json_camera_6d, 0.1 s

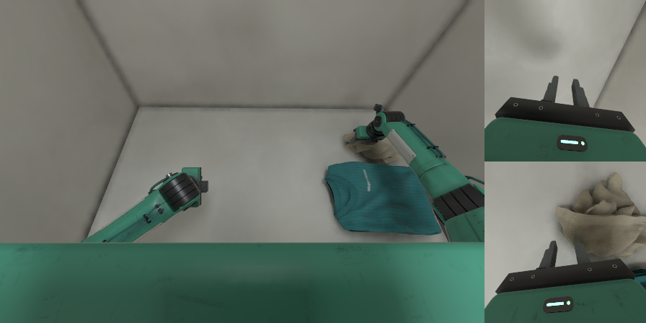R 519 -92 936, 1 24 97, 100 0 0, 34. L -146 74 697, -1 1 100, 0 -100 1, 28. Base. Head 0 57. Camera 1638, 0 -54 -84
{"right": {"position": [0.519, -0.092, 0.936], "rotation": [-0.003, -0.972, 0.237, 1.000, -0.004, -0.005], "gripper": 0.034}, "left": {"position": [-0.146, 0.074, 0.697], "rotation": [-1.000, 0.003, -0.006, -0.004, -1.000, 0.015], "gripper": 0.028}, "base": [0.000, 0.000, 0.000], "head": [-0.001, 1.000]}

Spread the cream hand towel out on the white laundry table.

{"right": {"position": [0.520, -0.089, 0.941], "rotation": [-0.143, -0.959, 0.244, 0.990, -0.141, 0.023], "gripper": 0.034}, "left": {"position": [-0.146, 0.074, 0.697], "rotation": [-1.000, 0.004, -0.005, -0.004, -1.000, 0.015], "gripper": 0.028}, "base": [0.000, 0.000, 0.000], "head": [-0.003, 1.000]}
